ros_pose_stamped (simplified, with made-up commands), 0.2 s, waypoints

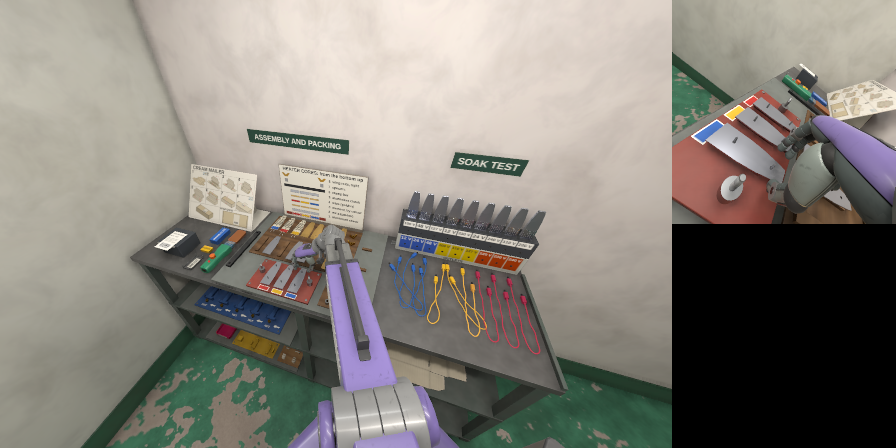R 601 -215 861, 4 9 -100, 85 52 8, 40, tips 14 22 122, 23 78 123, 6 75 123, -8 29 66, -18 31 58. Base. Camera 20 113 1616, 59 -52 -62, -66 -75 0
pose: {position: {x: 0.6013, y: -0.2146, z: 0.8607}, orientation: {x: -0.488, y: -0.871, z: -0.049, w: 0.007}}
gripper: {position: 0.0397}
thumb: {thumb_x: 0.0145, thumb_y: 0.0217, thumb_z: 0.1220}
index: {index_x: 0.0235, index_y: 0.0779, index_z: 0.1228}
middle: {middle_x: 0.0061, middle_y: 0.0750, middle_z: 0.1228}
ring: {ring_x: -0.0077, ring_y: 0.0290, ring_z: 0.0656}
little: {little_x: -0.0175, little_y: 0.0308, little_z: 0.0580}
base: {forward: 0.0000, left: 0.0000, turn_left: 0.000}

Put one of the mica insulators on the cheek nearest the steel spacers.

pose: {position: {x: 0.6107, y: -0.2533, z: 0.8670}, orientation: {x: -0.492, y: -0.870, z: -0.042, w: -0.005}}
gripper: {position: 0.0458}
thumb: {thumb_x: 0.0145, thumb_y: 0.0176, thumb_z: 0.1220}
index: {index_x: 0.0235, index_y: 0.0789, index_z: 0.1228}
middle: {middle_x: 0.0061, middle_y: 0.0771, middle_z: 0.1227}
ring: {ring_x: -0.0087, ring_y: 0.0300, ring_z: 0.0746}
little: {little_x: -0.0175, little_y: 0.0308, little_z: 0.0640}
base: {forward: -0.0001, left: -0.0001, turn_left: 0.000}
